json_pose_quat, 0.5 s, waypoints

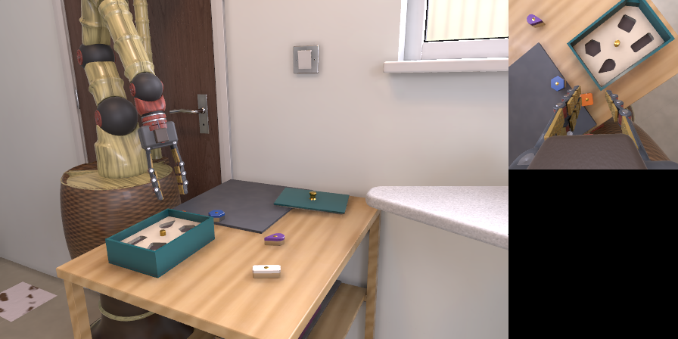R 345 -81 108, 26 -5 -96, -45 -89 -7, 52. Camera 1128 -768 436, -57 78 -27, 81 58 -3
{"arm": {"position": [0.345, -0.081, 0.108], "rotation": [0.006, -0.962, 0.236, -0.134], "gripper": 0.052}}

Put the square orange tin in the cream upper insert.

{"arm": {"position": [0.317, -0.043, 0.102], "rotation": [0.008, -0.966, 0.192, -0.174]}}
